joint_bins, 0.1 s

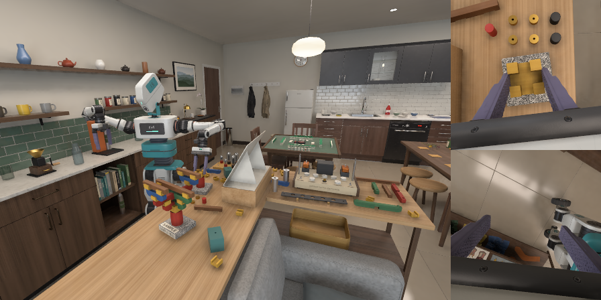R joints 141 57 -116 113 -59 97 142, 370 -270 285, 0 0 -100, -100 0 0, 128. L joints 121 83 -123 104 -91 64 9, 493 445 128, 40 -8 -91, -19 -98 0, 57. Torso joints 403. Base. Camera 1797 740 660, -96 -9 -28, -8 100 -3

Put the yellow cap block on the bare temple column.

128 128 128 128 128 128 128 255 128 128 128 128 128 128 128 140 128 128 128 128
